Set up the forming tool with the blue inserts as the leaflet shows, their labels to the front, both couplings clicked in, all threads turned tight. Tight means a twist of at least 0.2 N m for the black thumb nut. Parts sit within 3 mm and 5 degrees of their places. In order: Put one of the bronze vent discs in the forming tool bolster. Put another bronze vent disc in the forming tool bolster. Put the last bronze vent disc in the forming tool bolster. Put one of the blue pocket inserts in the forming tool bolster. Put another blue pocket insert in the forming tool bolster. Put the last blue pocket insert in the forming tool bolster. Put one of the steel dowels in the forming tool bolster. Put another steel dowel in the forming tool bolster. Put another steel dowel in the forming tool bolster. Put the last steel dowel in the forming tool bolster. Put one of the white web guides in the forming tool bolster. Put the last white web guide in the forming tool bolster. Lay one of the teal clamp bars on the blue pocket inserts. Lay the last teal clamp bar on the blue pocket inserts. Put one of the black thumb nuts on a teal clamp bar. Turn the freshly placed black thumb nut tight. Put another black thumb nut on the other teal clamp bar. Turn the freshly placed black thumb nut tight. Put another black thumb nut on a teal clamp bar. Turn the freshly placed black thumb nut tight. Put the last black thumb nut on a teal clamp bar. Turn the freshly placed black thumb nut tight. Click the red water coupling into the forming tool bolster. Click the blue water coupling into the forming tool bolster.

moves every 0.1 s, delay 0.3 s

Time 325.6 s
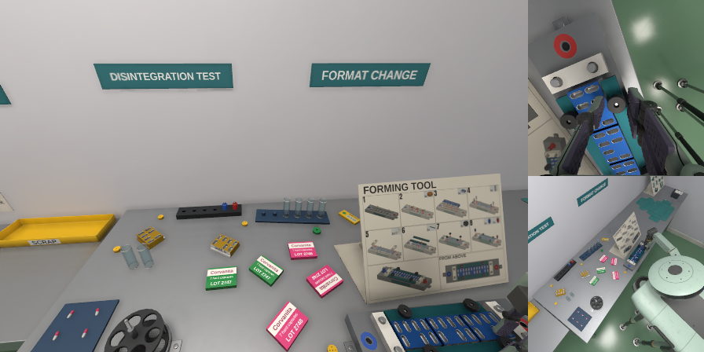C529 R620617299500600500482500402033e585559216

R500500500500437500500
R500500500500438500500
R500500500500438500500
R500500500500439500500
R500500500500439500500
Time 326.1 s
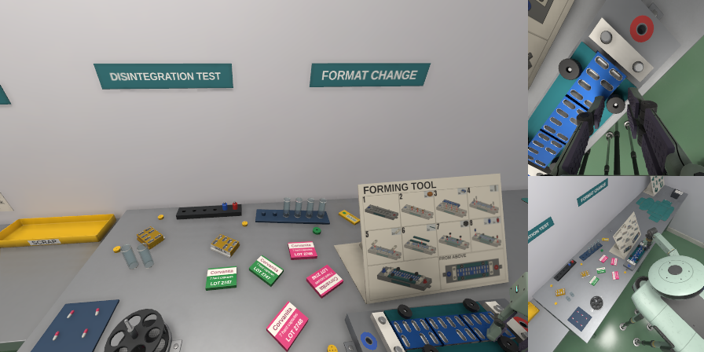C529 R620617299500600500579500438033e587565215

R500500500500439500500
R500500500500437500500
R500500500500437500500
R500500500500438500500
R500500500500438500500
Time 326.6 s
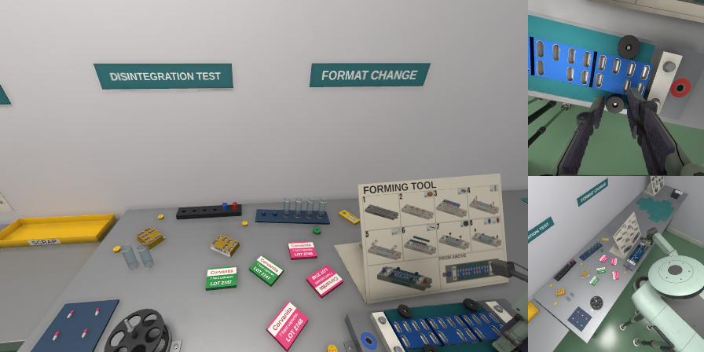C529 R620617299500600500592500540033e587569216

R500500500500437499500e499496499
R500500500500441499483
R500500500500463500500
R500500500500485500500
R500500500
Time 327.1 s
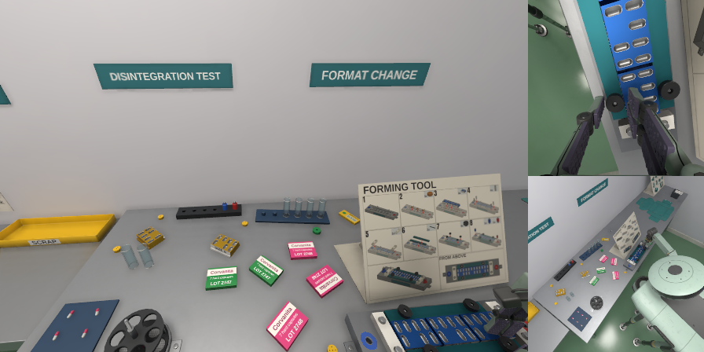C529 R620617299500600500506500600033e588571216

R500500501500500500500
hold
hold
hold
hold
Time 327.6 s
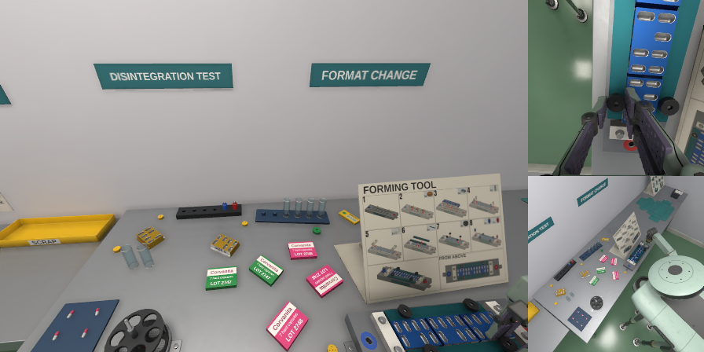C529 R620617299500600500484500599024e588571216

hold
R500500501500523500500
R500500501500545500500e498490499
R500500501500558500500
R500500501500558500500
R500500501500559500500
